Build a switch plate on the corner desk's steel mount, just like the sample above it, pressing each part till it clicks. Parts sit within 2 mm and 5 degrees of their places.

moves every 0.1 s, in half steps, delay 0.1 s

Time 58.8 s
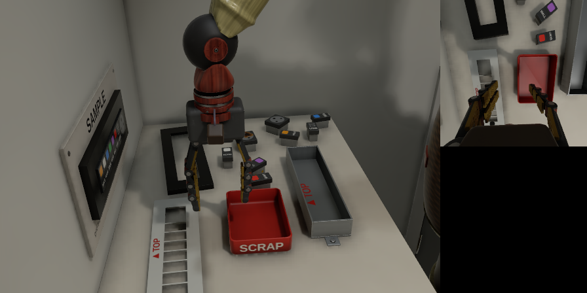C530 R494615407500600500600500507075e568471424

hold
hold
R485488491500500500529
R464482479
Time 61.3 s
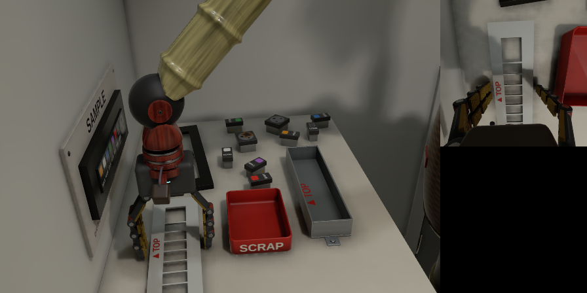C530 R473633396500600500600500509104e554496417

hold
hold
R504496502
hold
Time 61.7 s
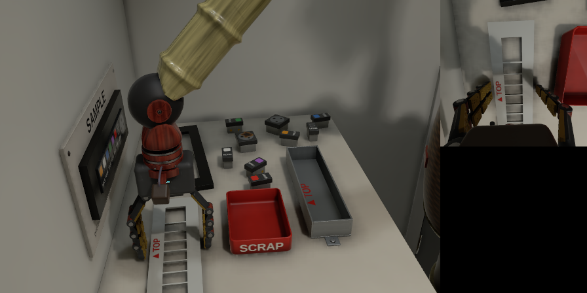C530 R473633395500600500600500509102e554496417

hold
hold
hold
hold
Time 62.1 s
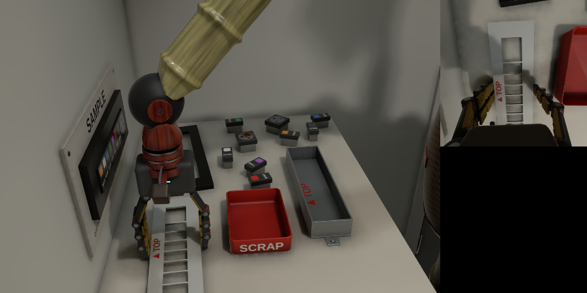C530 R473633395500600500600500509089e554496417

hold
hold
hold
R502474502
R504448502
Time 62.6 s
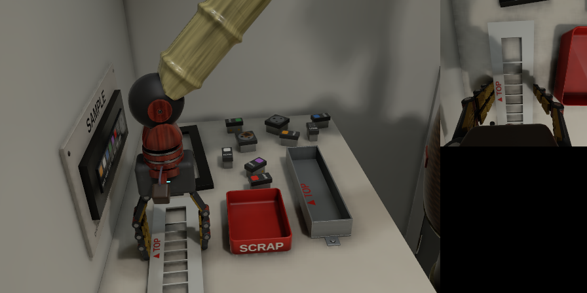C530 R473633395500600500600500509089e554496417

R510420505
R525412512
R556432530500502500500
R588460548
